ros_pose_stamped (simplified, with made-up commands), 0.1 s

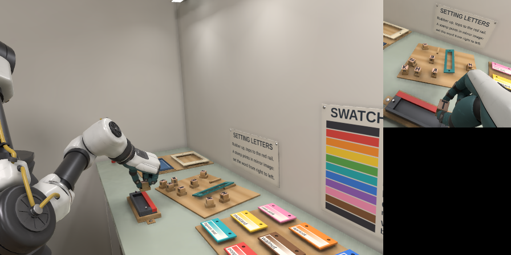R 325 -306 104, 30 29 -91, 71 -70 1, 6, tips 15 31 125, 15 62 126, 6 44 67, -10 41 59, -22 41 53. Base. Camera -371 -765 409, 90 39 -18, 38 -92 -7
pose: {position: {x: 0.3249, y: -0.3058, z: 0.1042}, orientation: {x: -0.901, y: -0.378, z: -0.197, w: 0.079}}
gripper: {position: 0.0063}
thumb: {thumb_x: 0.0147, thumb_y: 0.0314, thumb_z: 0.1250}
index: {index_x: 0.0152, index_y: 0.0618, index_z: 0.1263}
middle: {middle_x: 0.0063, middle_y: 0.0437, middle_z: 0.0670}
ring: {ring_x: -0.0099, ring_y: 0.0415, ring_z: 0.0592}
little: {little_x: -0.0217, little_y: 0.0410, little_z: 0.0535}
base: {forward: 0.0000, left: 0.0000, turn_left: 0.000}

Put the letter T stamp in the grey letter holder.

pose: {position: {x: 0.3291, y: -0.3085, z: 0.1021}, orientation: {x: -0.901, y: -0.378, z: -0.196, w: 0.079}}
gripper: {position: 0.0000}
thumb: {thumb_x: 0.0152, thumb_y: 0.0400, thumb_z: 0.1229}
index: {index_x: 0.0164, index_y: 0.0532, index_z: 0.1240}
middle: {middle_x: 0.0062, middle_y: 0.0436, middle_z: 0.0668}
ring: {ring_x: -0.0100, ring_y: 0.0410, ring_z: 0.0597}
little: {little_x: -0.0213, little_y: 0.0406, little_z: 0.0537}
base: {forward: -0.0049, left: 0.0034, turn_left: 0.000}
